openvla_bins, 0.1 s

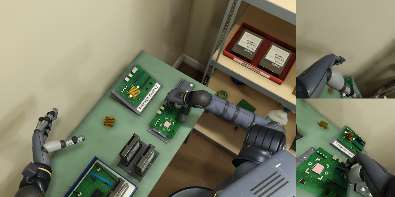R 112 37 1317, -3 41 91, -81 -54 22, 0, tips 15 40 124, 24 53 126, 7 54 125, -10 43 56, -22 42 51. L -232 77 818, 64 -49 59, 74 61 -30, 96, tips 15 12 123, 21 -106 124, 4 -106 125, -13 -107 122, -28 -104 102. Camera 1251, 0 -43 -90

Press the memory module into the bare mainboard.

128 128 129 128 128 128 1 129 133 126 127 126 127 127 125 126 128 128 128 128 128 128 128 128 128 128 128 128 255 128 128 128 128 128 128 128 128 128 128 128 128 128 128 128
